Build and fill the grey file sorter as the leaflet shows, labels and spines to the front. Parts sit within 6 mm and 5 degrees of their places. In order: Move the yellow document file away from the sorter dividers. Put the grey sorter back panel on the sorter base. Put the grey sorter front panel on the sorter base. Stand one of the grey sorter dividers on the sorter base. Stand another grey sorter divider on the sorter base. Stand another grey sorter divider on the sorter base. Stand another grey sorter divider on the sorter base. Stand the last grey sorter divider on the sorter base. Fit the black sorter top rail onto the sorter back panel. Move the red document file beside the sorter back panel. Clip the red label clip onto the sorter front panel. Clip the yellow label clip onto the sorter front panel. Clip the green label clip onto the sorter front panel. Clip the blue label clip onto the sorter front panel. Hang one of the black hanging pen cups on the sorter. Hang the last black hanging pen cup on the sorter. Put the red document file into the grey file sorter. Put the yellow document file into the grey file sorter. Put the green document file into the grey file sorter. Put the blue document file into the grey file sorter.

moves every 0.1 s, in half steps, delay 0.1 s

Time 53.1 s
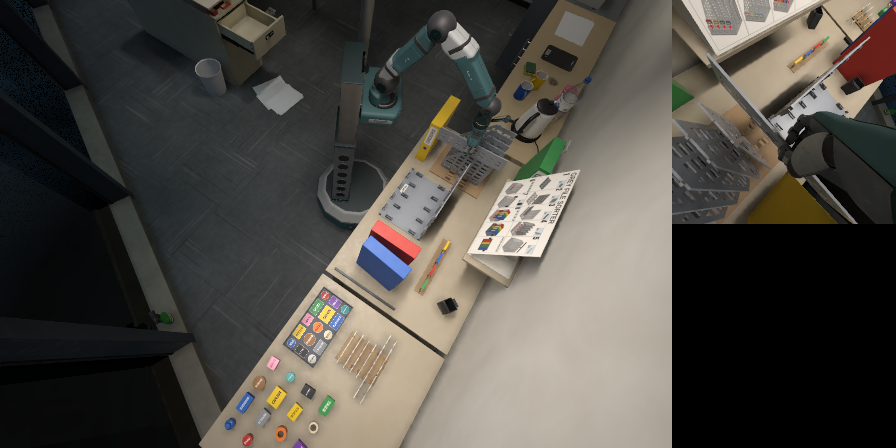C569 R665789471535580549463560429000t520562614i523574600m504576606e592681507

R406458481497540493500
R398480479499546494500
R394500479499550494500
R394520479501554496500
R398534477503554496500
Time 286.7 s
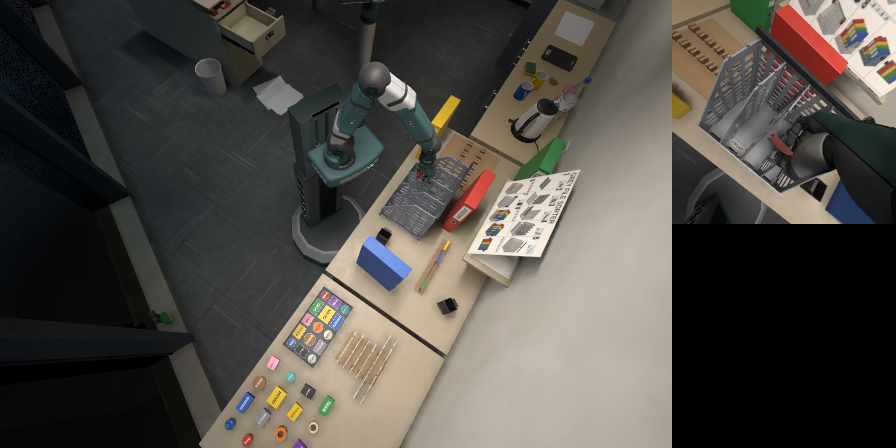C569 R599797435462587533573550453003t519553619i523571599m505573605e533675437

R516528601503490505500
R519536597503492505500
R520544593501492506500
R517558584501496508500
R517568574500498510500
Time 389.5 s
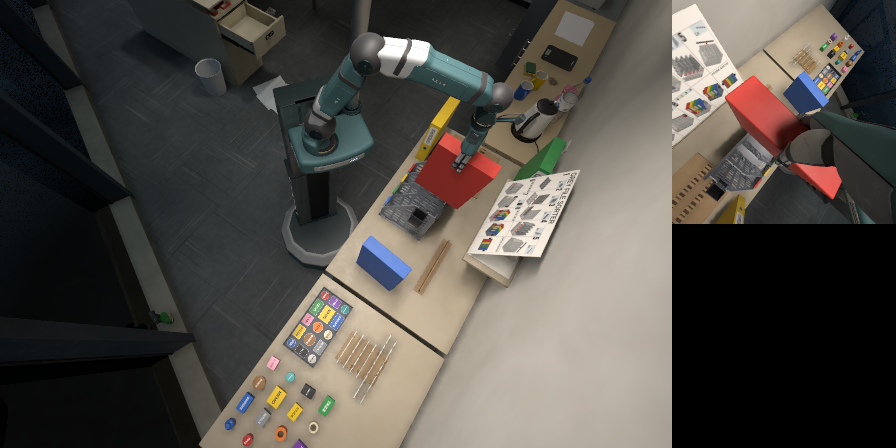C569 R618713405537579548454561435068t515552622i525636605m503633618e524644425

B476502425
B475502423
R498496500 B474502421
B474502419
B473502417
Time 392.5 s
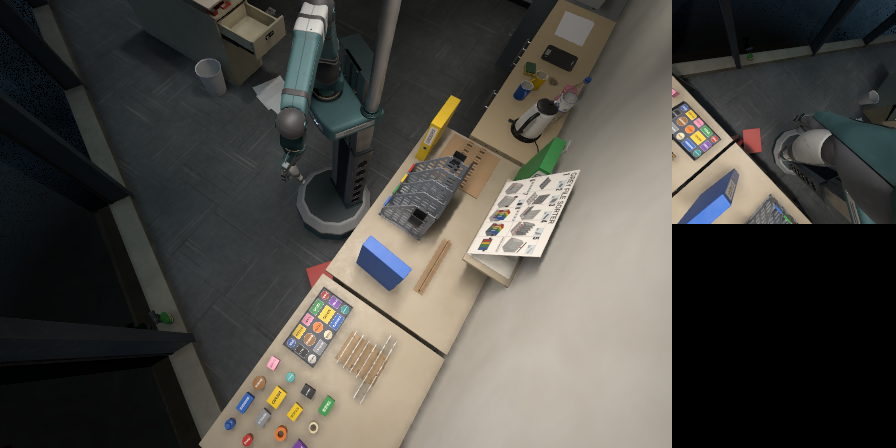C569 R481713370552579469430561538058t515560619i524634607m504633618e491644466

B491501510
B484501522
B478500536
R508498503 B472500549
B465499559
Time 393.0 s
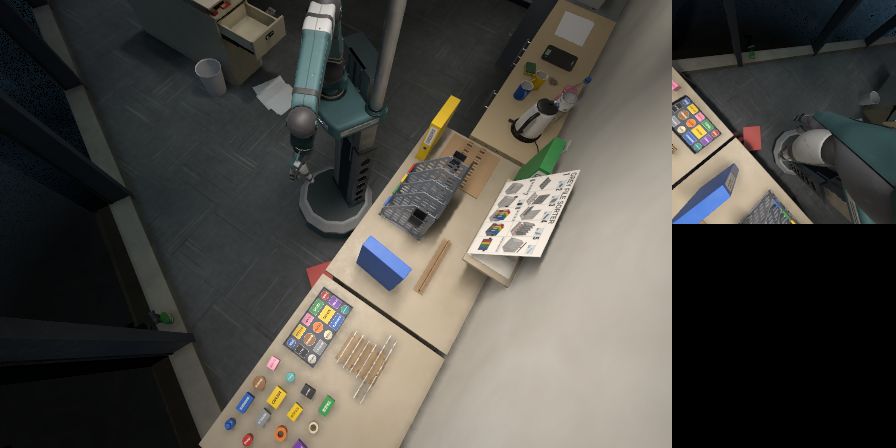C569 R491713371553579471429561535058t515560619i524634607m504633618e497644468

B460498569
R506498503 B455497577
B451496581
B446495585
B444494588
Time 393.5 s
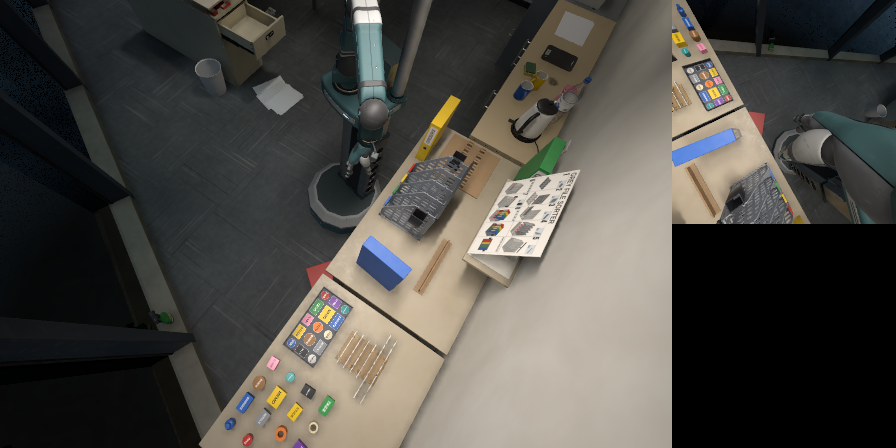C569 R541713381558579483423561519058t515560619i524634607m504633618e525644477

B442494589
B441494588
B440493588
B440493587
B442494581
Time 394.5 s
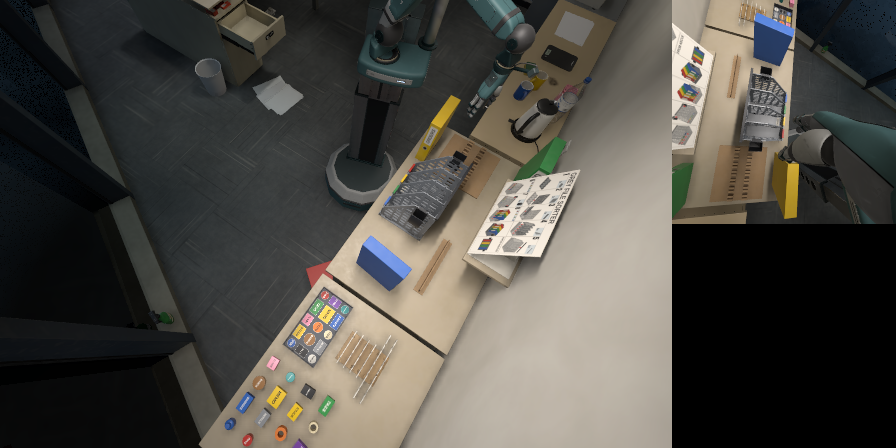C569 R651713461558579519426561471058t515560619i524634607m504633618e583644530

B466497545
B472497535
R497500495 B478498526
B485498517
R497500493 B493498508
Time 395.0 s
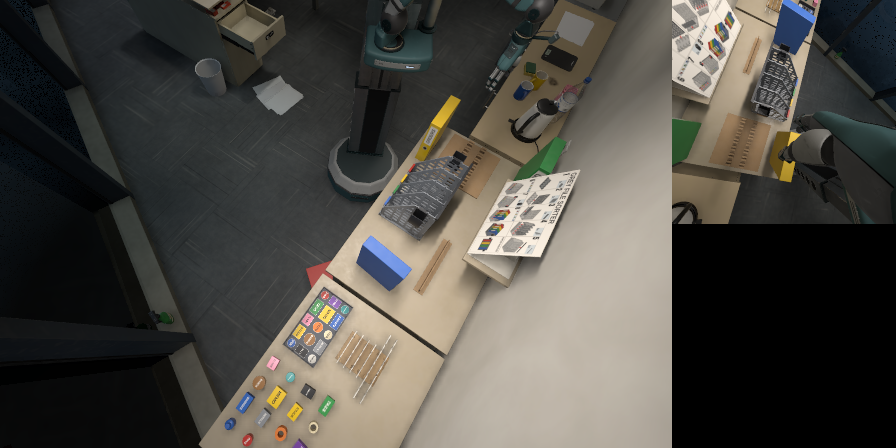C569 R670713493554579528432561460058t515560619i524634607m504633618e593644550

hold
hold
hold
hold
hold
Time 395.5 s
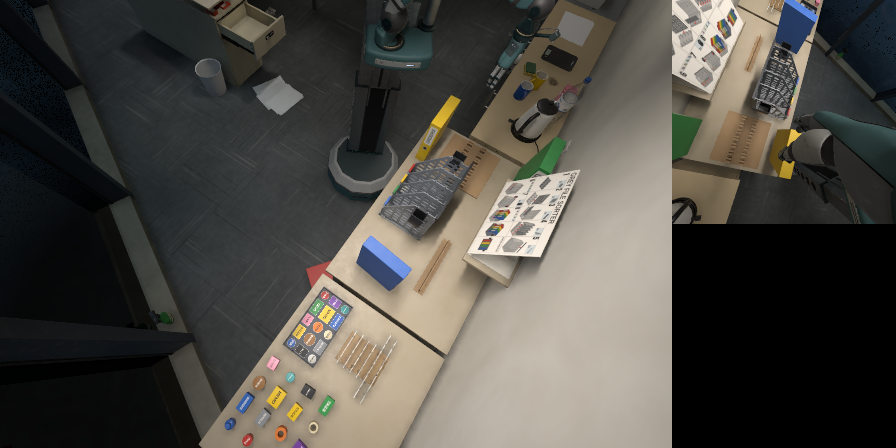C569 R671713495553579529432561459058t515560619i524634607m504633618e593644552

R498500500
hold
hold
hold
R474500497500506500500 B500500500
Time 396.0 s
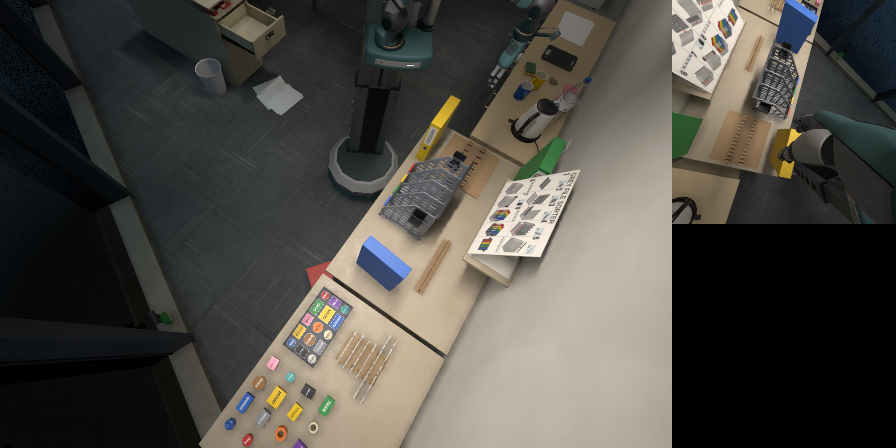C569 R671713496553579529432561459058t515560619i524634607m504633618e593644552

R445502492498512498500
R417508487498516498500
R401514486498520498500
R397518487498524498500
R397518485498526498500
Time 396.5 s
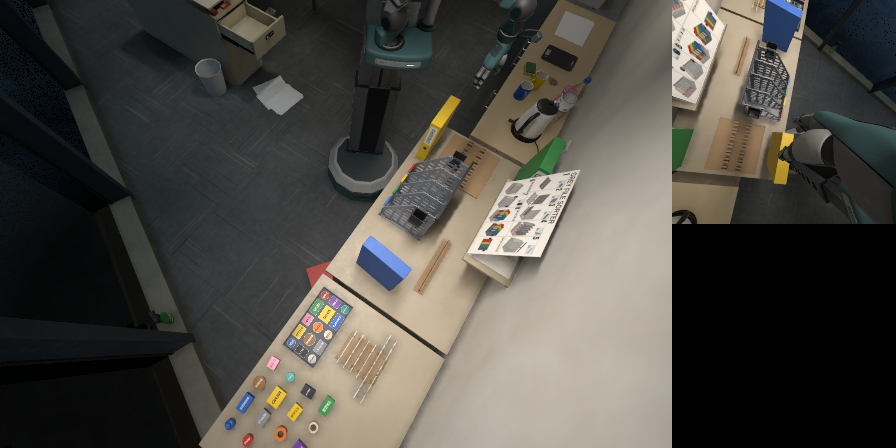C569 R656715493557579522429561466058t515560619i524634607m504633618e584640557

R395518485498528498500
R393520484498528498500
R393520486498528498500
R395518485498530498500
R395516485496532497500
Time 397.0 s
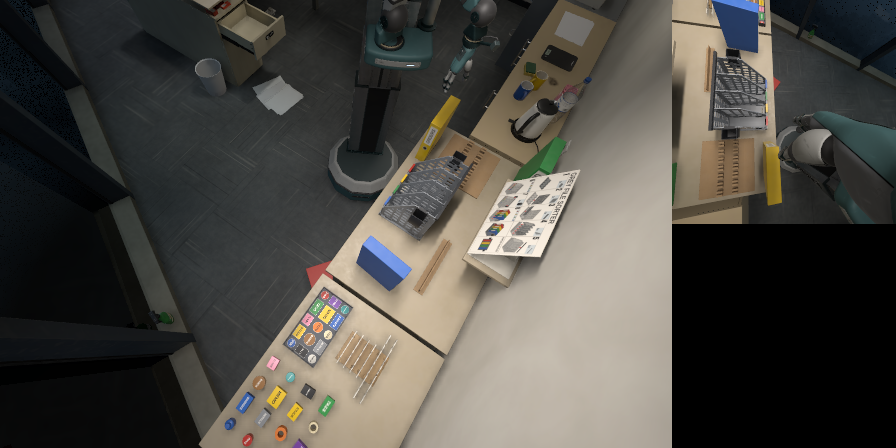C569 R628720489563578505424562483058t515560619i524634607m504633618e571637567

R395516485496534497500
R393518486498534500500
R391516484498536500500
R393516484498536500500
R393516484496536499500
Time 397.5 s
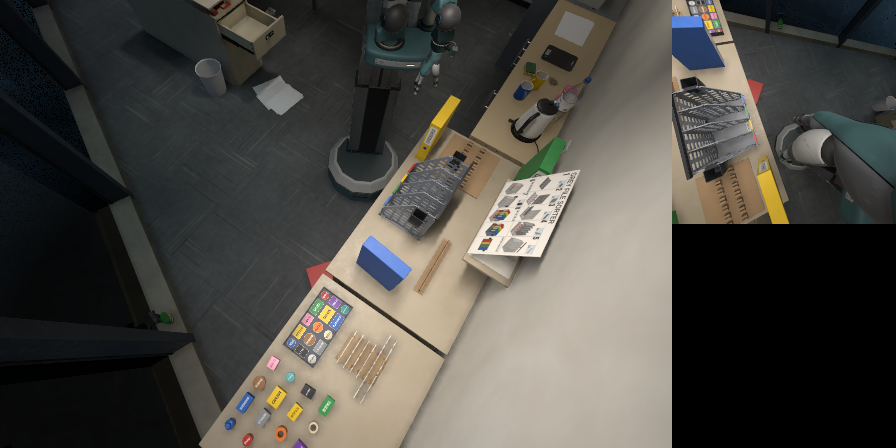C569 R601724485562576483423564505058t515560619i524634607m504633618e566637576

R391516484496536499500
R391514484496538499500
R391512484496538499500
R391512484496536499500
R391514484496536499500
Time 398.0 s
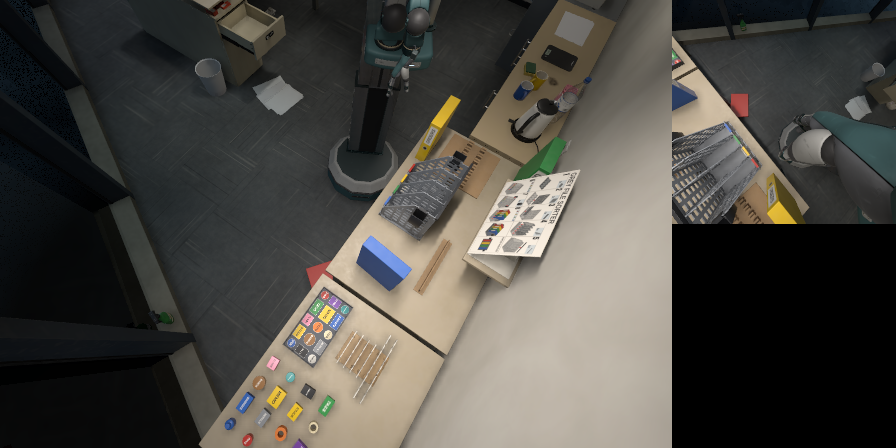C569 R574728481553575461429565528058t515560619i524634607m504633618e567637578

R395514487496534499500
R415514488498526500500
R440512493498518500500
R468506496
hold
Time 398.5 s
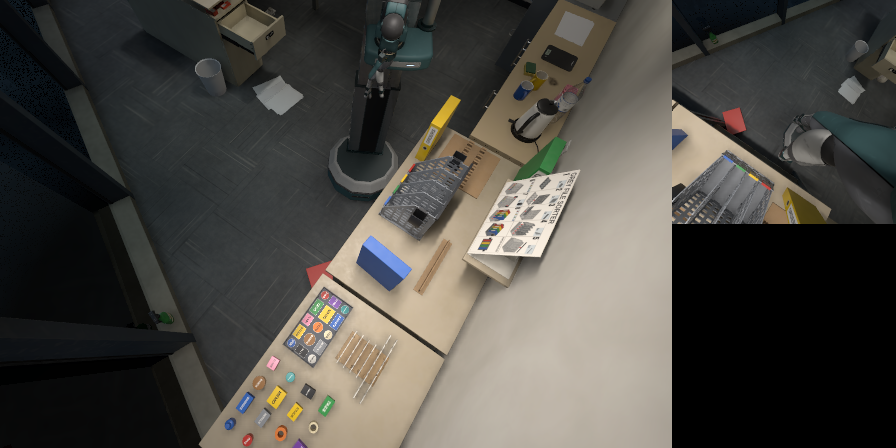C569 R551732477542574447439566543058t515560619i524634607m504633618e567637573

hold
hold
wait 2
Rt501498500i499500500
Rt502484505i499493505m500496502
Rt501464509i498483512m500487505
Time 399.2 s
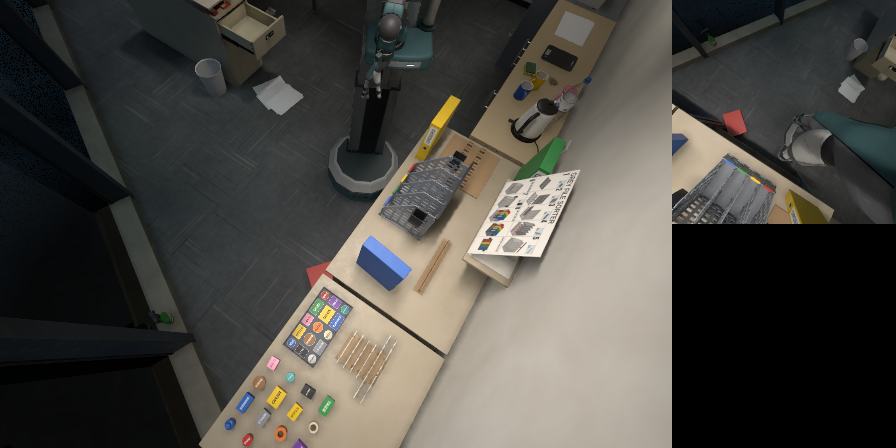C569 R550732477541574446439566544058t515560619i524634607m504633618e567637573

Rt499442506i498477514m500480507
Rt499443500i498480510m500479506
Rt498461496m500485503
Rt499479495
hold
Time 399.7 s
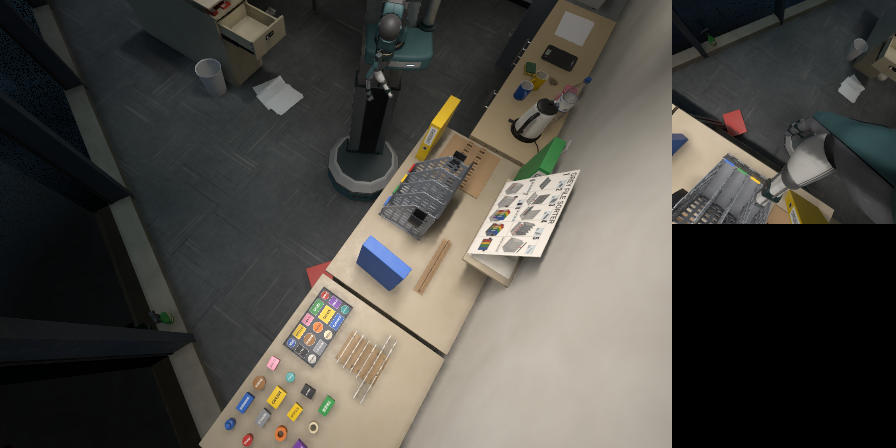C569 R550732477541574446439566544094t516502627i522609623m504612625e567637573

hold
Rt500498500
B501500497
B503500491
B506500485
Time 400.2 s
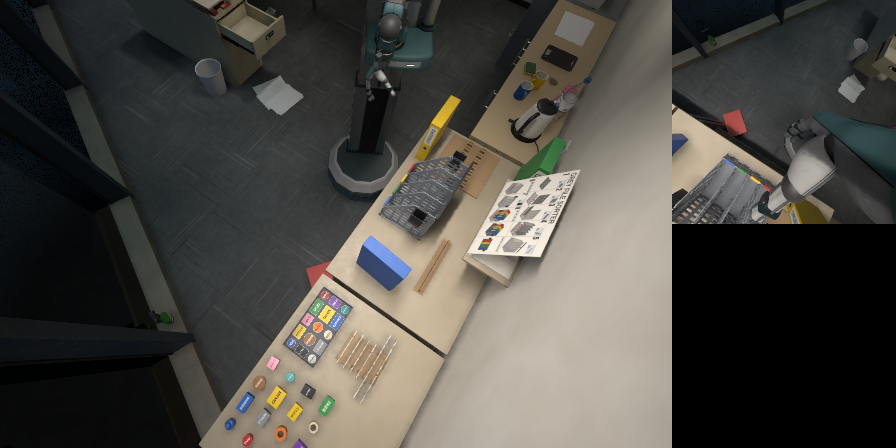C569 R550732477541574446439566544096t515488623i521606624m504607625e567637573

B509500479
B511500473
B513500467
R498500500 B515499462
B518499456
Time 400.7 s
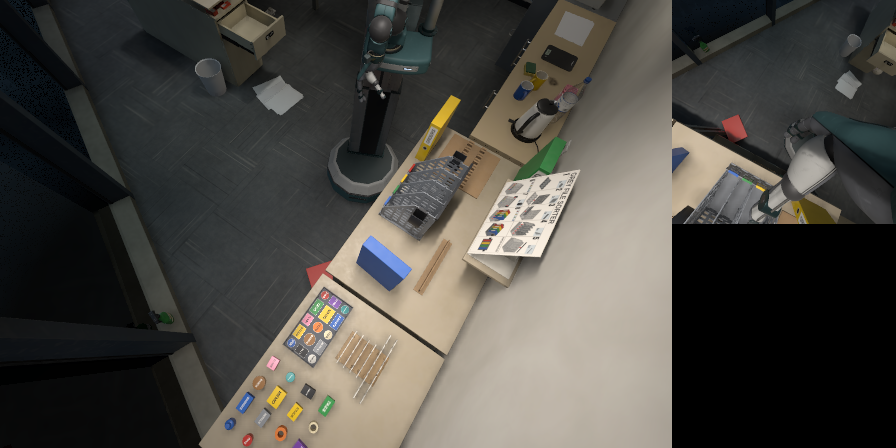C569 R539732474536574443443566549096t515488623i521606624m504607625e565637568

R498500498500502500500 B520499451
R498500500 B522499446
B523499441
B525499437
B527498432
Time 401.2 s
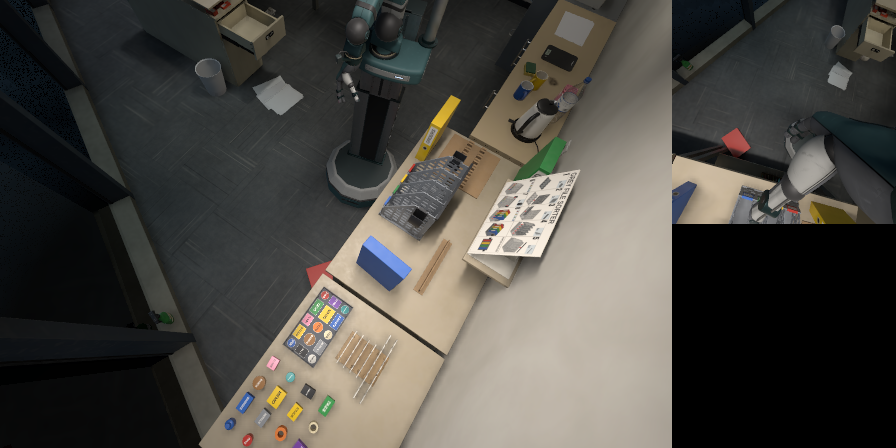C569 R518732471525573437453566558096t515488623i521606624m504607625e559637559

B528498427
R496502497 B529498425
B530498423
B531498419
B532497417
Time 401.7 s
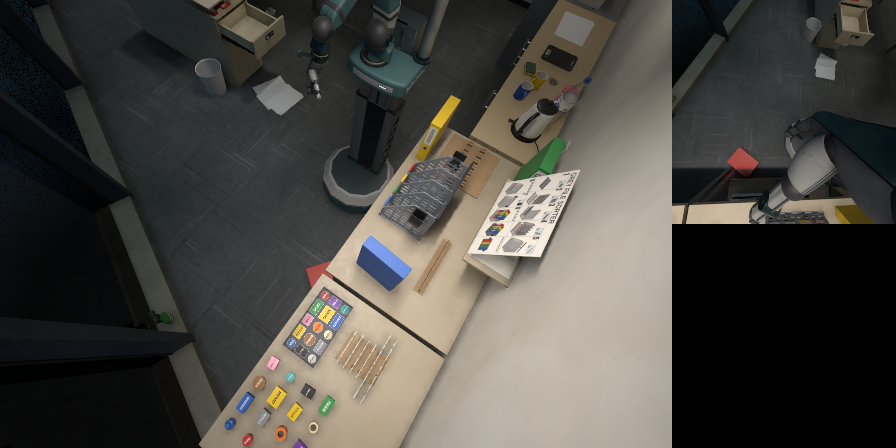C569 R482732475505573432472566570096t515488623i521606624m504607625e547637547

B533497415
B533497415
R500500502 B534497415
B534497414
B533497414
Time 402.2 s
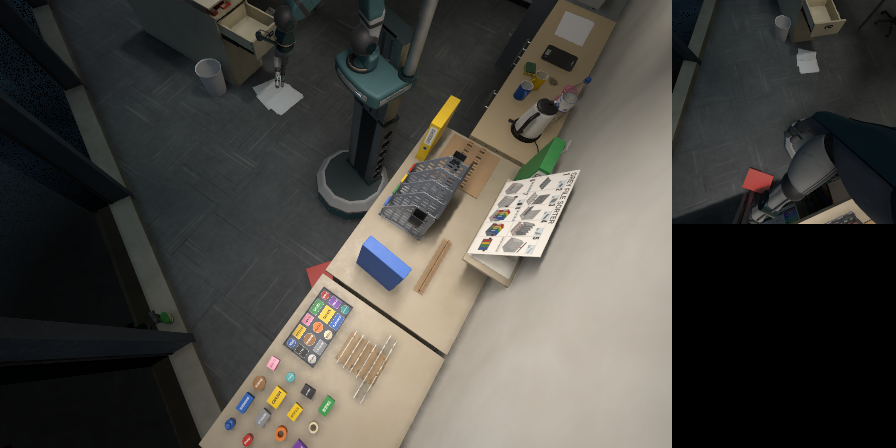C569 R446732491484573434496566575096t515488623i521606624m504607625e531637539

B533497415
B532497417
B532497419
B531497421
B529497424
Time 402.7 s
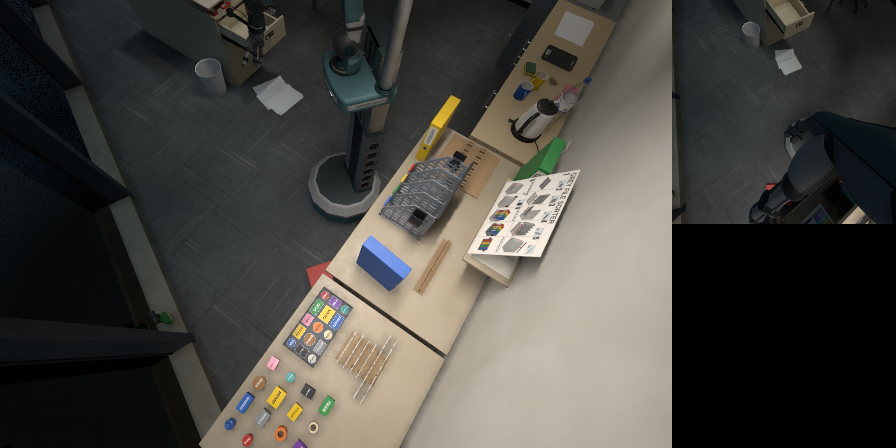C569 R417732517464574442519566572096t515488623i521606624m504607625e513637535

B528497427
B527497433
B526498438
B524498442
B522498445
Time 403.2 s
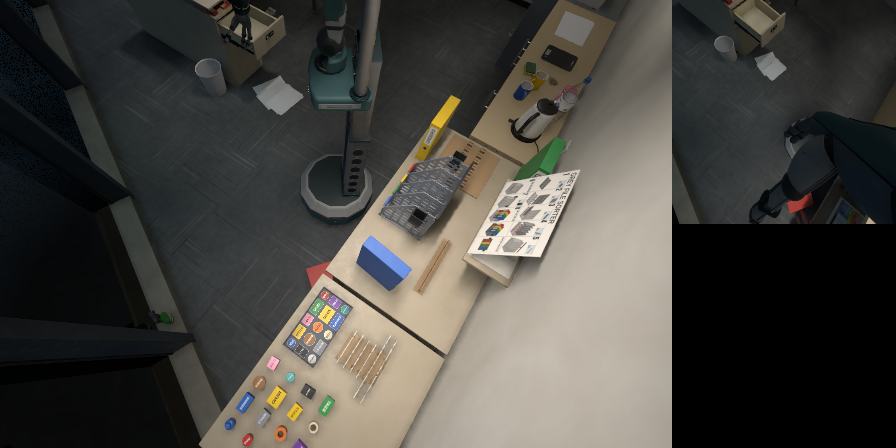C569 R401732543451573453537566565096t515488623i521606624m504607625e497637537

B520498450
B518498456
B515498461
B513498466
R502498498 B511499472
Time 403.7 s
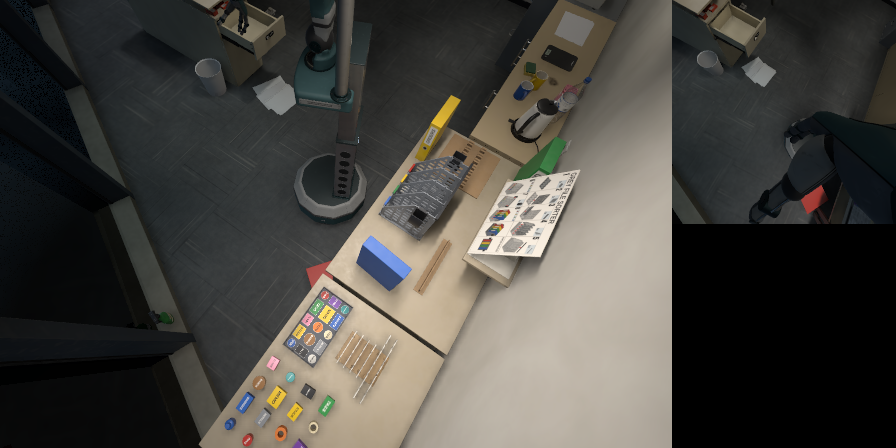C569 R393732566443573464549566557096t515488623i521606624m504607625e487637541

B509499478
B506499483
R500500498500498500500 B504499488
hold
R500500500500500500500 B502499500
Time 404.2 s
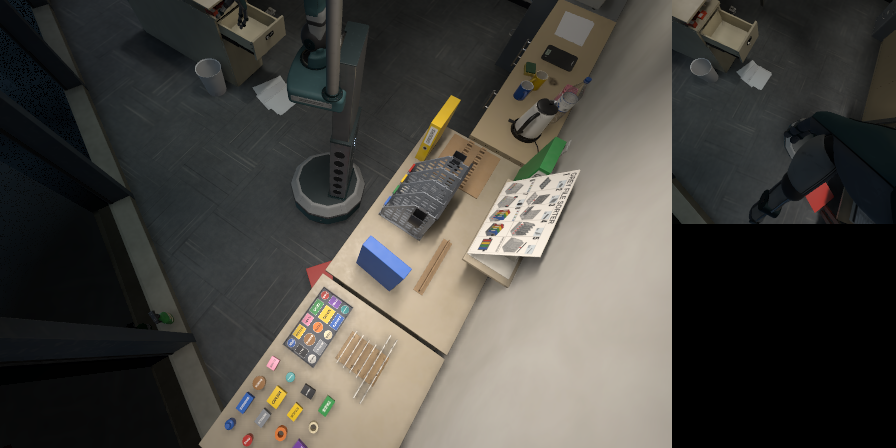C569 R391732576440574469553566553096t515488623i521606624m504607625e483637543

B506499507
B511499515
B515499525
B520500535
R500500498 B525500544
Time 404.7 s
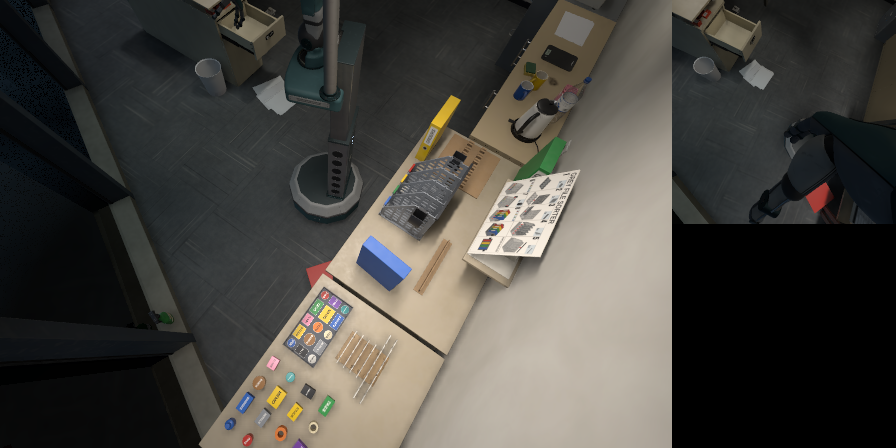C569 R386732575441574467552566554096t515488623i521606624m504607625e479637544

B529501552
B533501560
B537502567
R498500498 B541503573
B544504577
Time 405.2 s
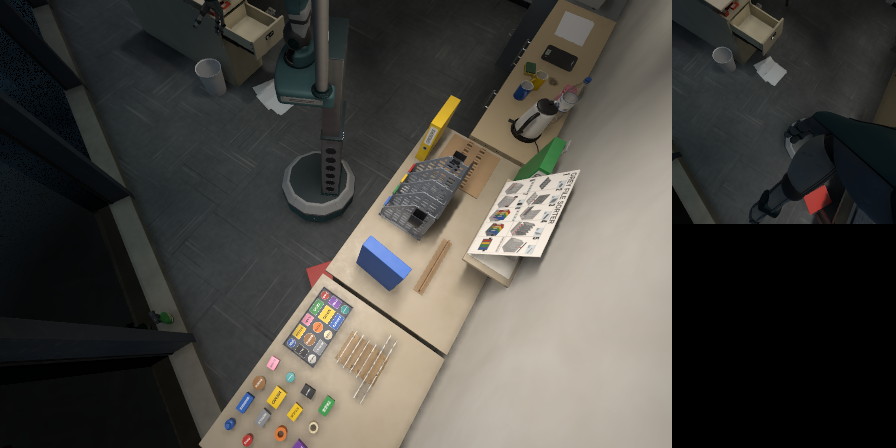C569 R369732563445573460545566560096t515488623i521606624m504607625e462637544

B547505579
B551505582
B553506583
B555506586
B557507586
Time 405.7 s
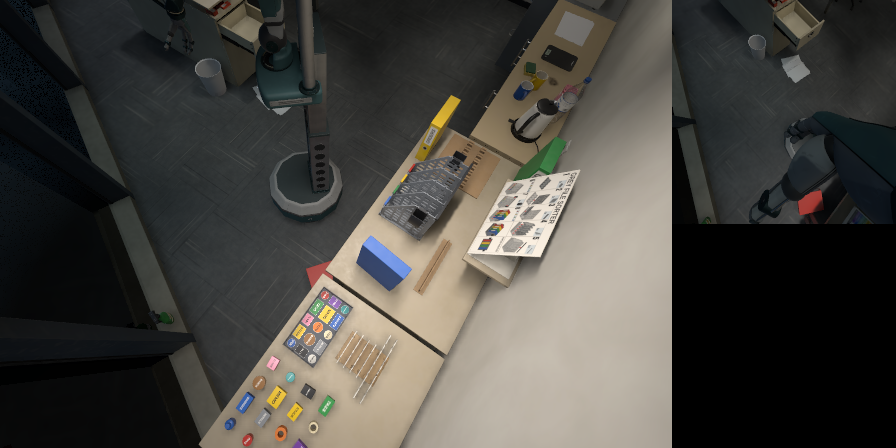C569 R340732528459573446525566571096t515488623i521606624m504607625e437637538

B559507586
B560507585
B560507584
B560507584
B560507583
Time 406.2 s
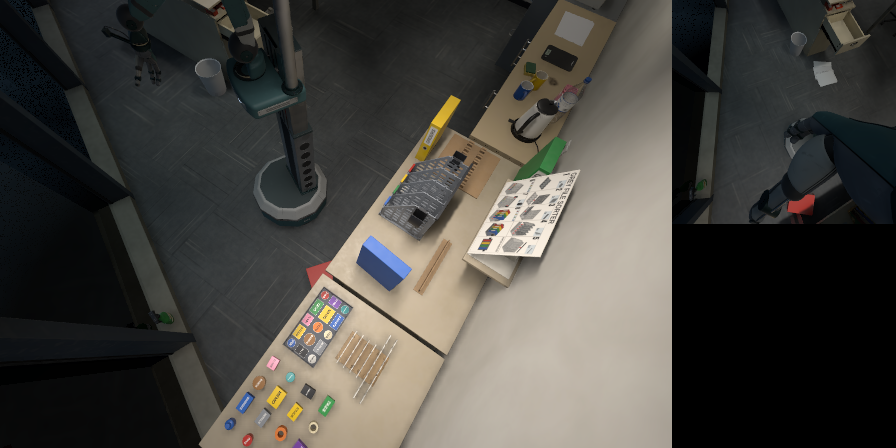C569 R321732481479573435501566575096t515488623i521606624m504607625e410637522

B559506581
B558506579
B557506579
B555506577
B553505573
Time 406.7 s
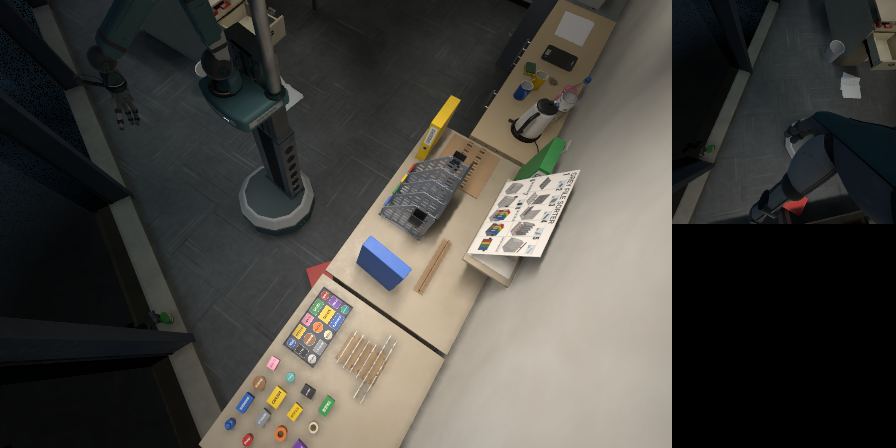C569 R317732432500573432478566572096t515488623i521606624m504607625e389637499

B551505569
B549504565
B545504560
B542503555
B538503549
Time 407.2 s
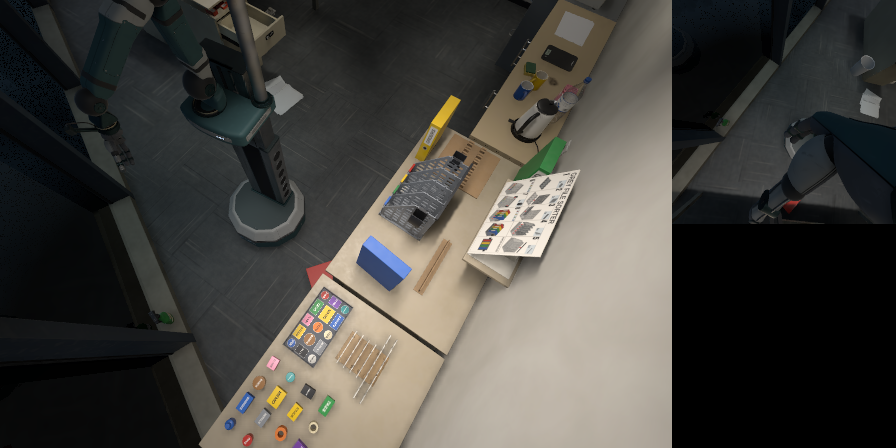C569 R327732390519574435459566563096t515488623i521606624m504607625e377637474

B534502543
R500500502 B530502537
B526502531
R500498502 B522501525
B518501518
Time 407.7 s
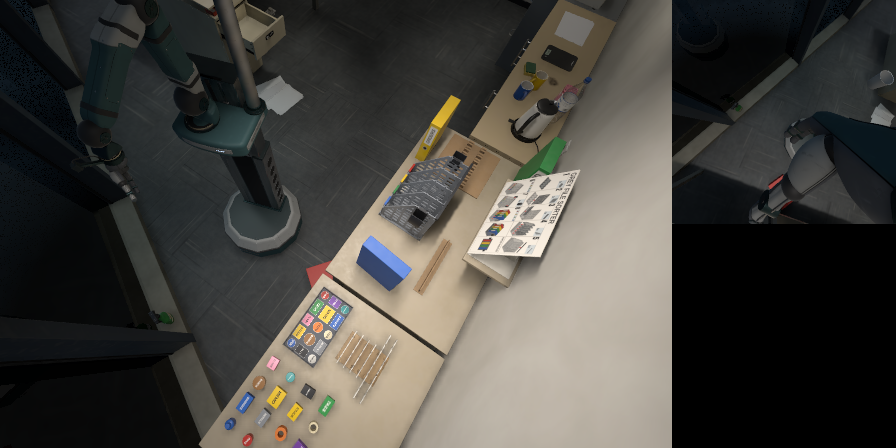C569 R340732364530574439448566554096t515488623i521606624m504607625e374637456

B513501514
R500500502 B508501509
hold
hold
hold
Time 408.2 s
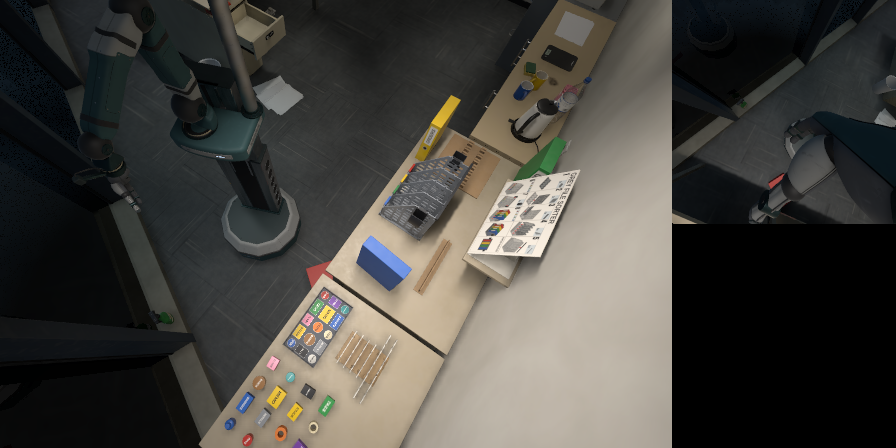C569 R343732356533574441446566552096t515488623i521606624m504607625e373637449

hold
hold
hold
hold
hold
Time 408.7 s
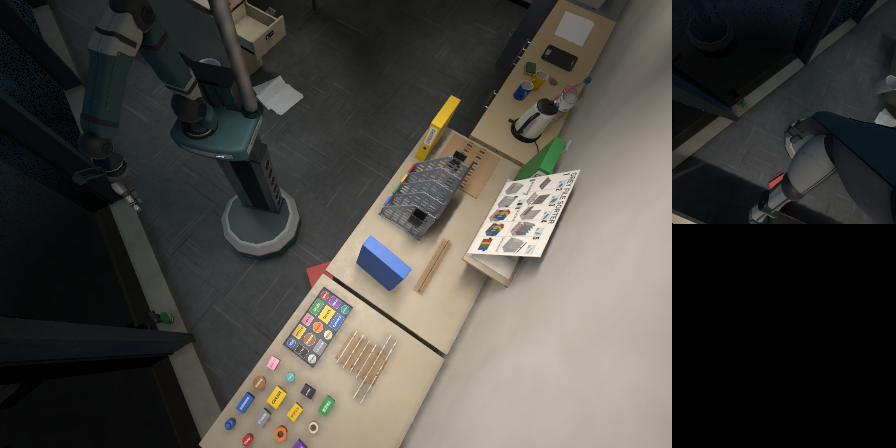C569 R343732356533574441446566552096t515488623i521606624m504607625e373637450

hold
B500500500
hold
hold
hold
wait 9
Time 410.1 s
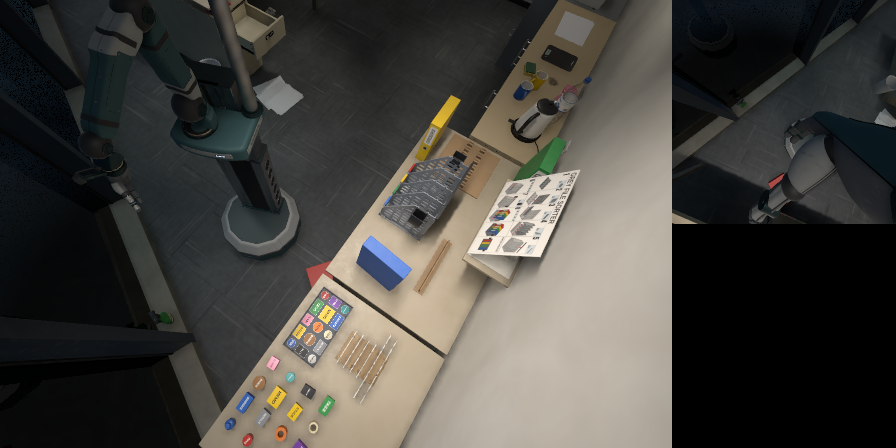C569 R343732356533574441446566552096t515488623i521606624m504607625e373637450

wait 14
R500502500
R500508500e500508500
R500516500e500516500
R500522500e500524502
R500528500e500530502
R500534500e500536500
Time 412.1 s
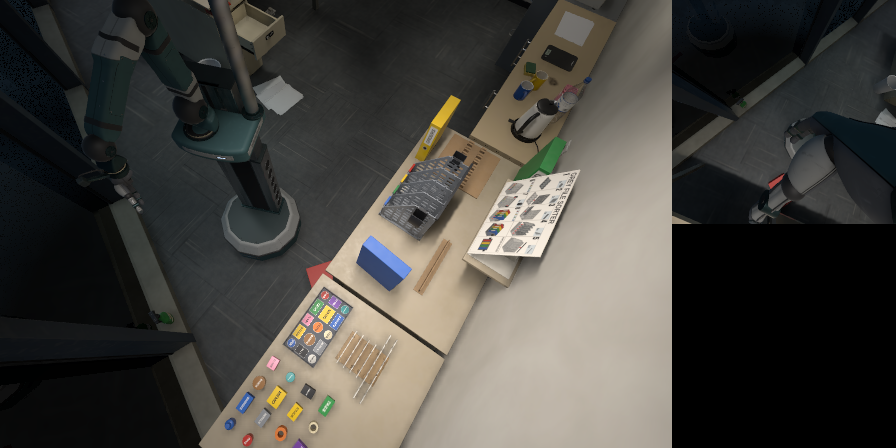C569 R343736356533574441446566552096t515488623i521606624m504607625e373639449

R500540500e500540500
R500546500e500542498
R500552500e499542496
R500548500e499542496
R500544500e500542498
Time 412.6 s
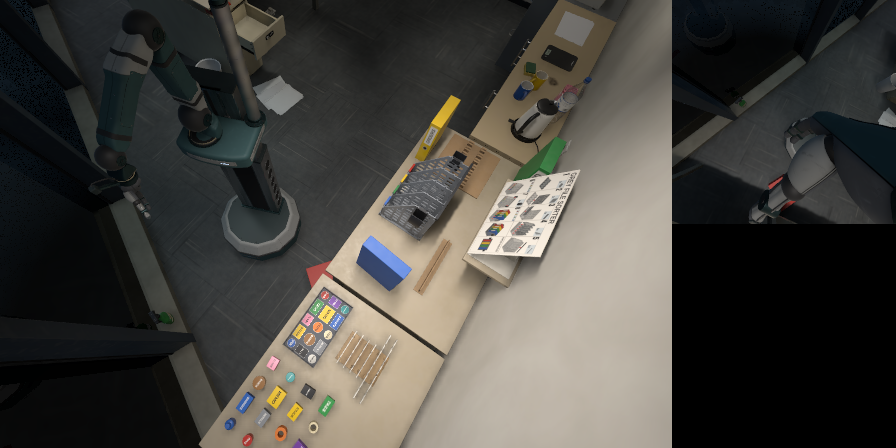C569 R344748356533574441446566552096t515488623i521606624m504607625e373650449

R500542500e500542500
R500542502e500542500
R498542500e500542500
R498542500e500542500
R500542500e500542500
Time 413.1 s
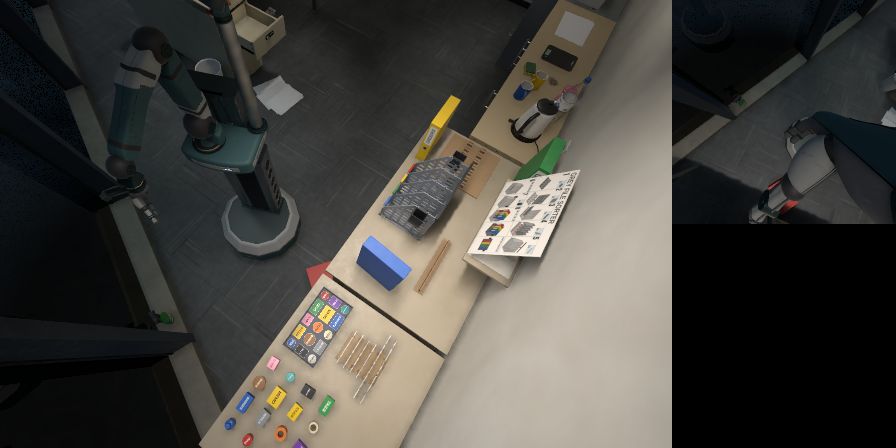C569 R343758356533574441446566552096t515488623i521606624m504607625e373661449

R500540500e500542502
R500542500e500542500
R500542500e500542500
R500540500e500542502
R500542500e500542500
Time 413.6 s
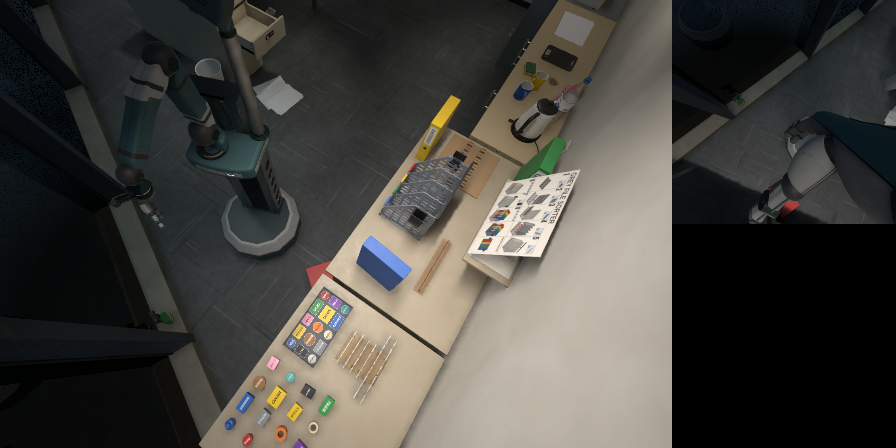C569 R343771356533574441446566552096t515488623i521606624m504607625e373672449

R500542500e500542500
R500542500e500542500
R500540500e500542502
R500542502e500542500
R500542502e500542500
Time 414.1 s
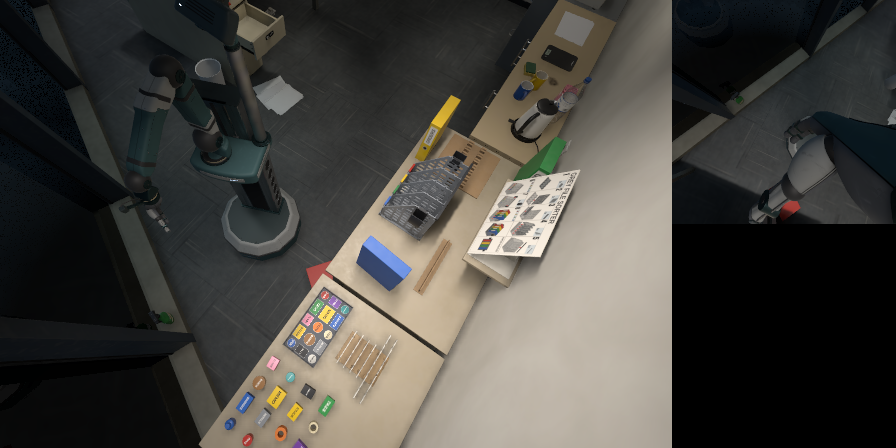C569 R344782356533574441446566552096t515488623i521606624m504607625e373684449

R500542500e500542500
R500540500e500542500
R500540500e500542500
R498542500e500542500
R498544500e500542498
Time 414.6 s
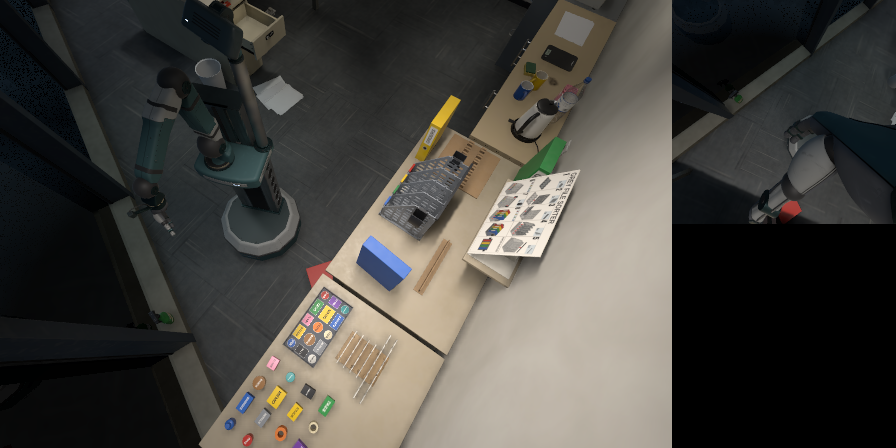C569 R344793357533574441446566552096t515488623i521606624m504607625e373695449

R500542500e500542500
R500542500e500542500
R500542500e500542500
R500542500e500542500
R500540500e500542502
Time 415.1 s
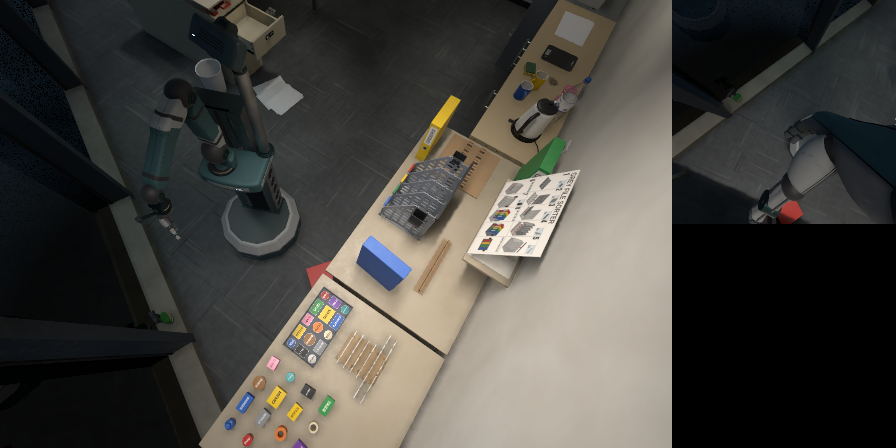C569 R343804356533574441446566552096t515488623i521606624m504607625e373706449

R500542500e500542500
R500540500e500542500
R500540500e500542502
R500542500e500542500
R500544500e500542500
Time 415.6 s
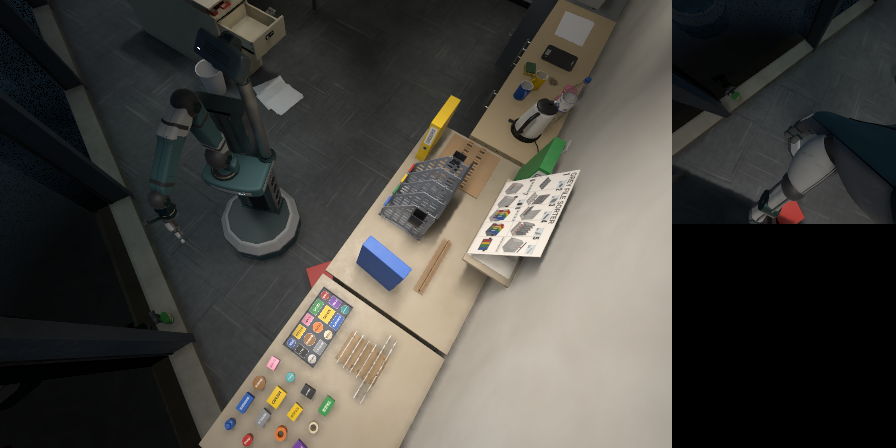C569 R343815356533574441446566552096t515488623i521606624m504607625e373717449

R500542500e500542500
R500538500e500542502
R500534500e501542504
R500530500e503542507
R500524500e501532504
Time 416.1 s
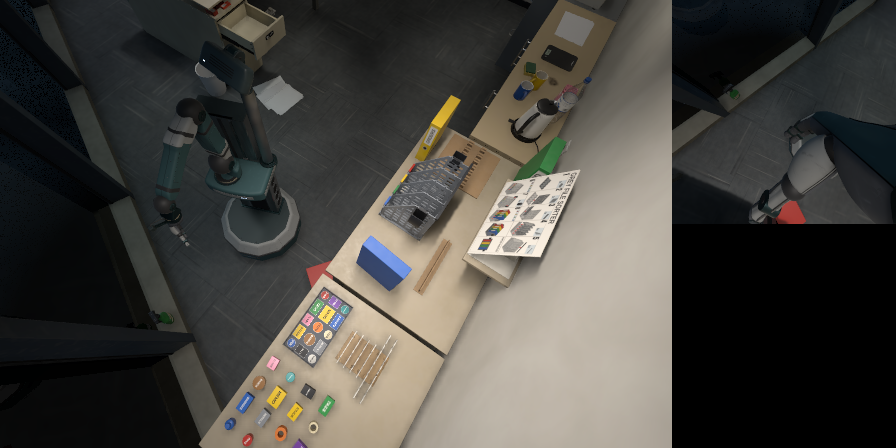C569 R343826356533574441446566552096t515488623i521606624m504607625e373729449

R500516500e500518500
Re500506498
R500504500
hold
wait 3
R498504500
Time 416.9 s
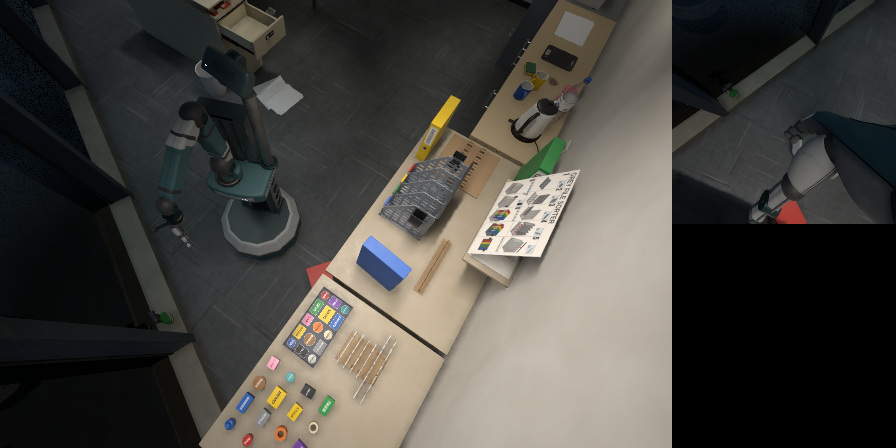C569 R344828356533574441446566552096t515488623i521606624m504607625e373733450

R498510500e500510500
R500516500e500518502
R500522500e502526502
R500528500e500530500
R500536500e500536500
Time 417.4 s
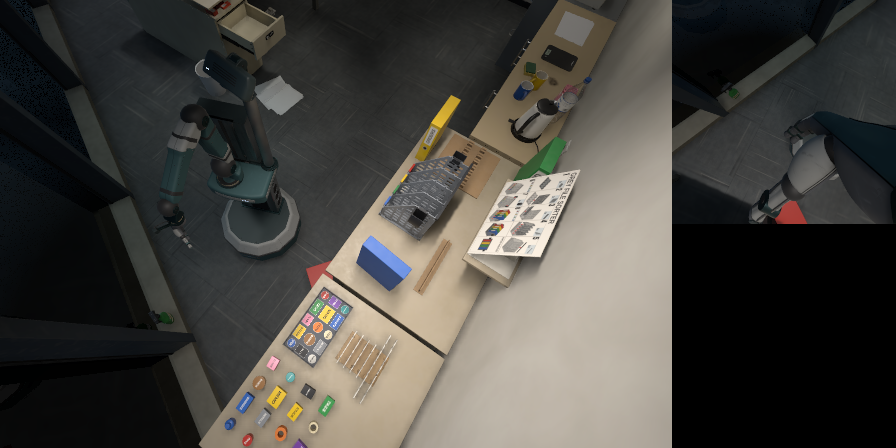C569 R343832356533574441446566552096t515488623i521606624m504607625e373737449

R500542500e500540500
R500548500e500542498
R500552500e499542496
R500550500e498542498
R500546502e500542500
